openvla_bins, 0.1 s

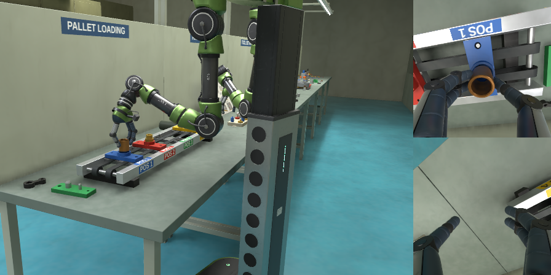R 128 -162 2131, -3 97 25, -76 14 -64, 80, tips 0 -49 145, 12 48 147, -12 48 147. L -340 20 1457, -2 97 26, -61 20 -77, 33, tips 0 26 145, 12 -24 146, -12 -25 147. Base. Camera 525, 3 -97 -24

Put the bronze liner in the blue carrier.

128 128 128 128 128 128 162 128 128 128 128 128 128 128 128 128 128 130 128 127 128 129 38 128 128 128 128 128 128 128 128 128 128 128 128
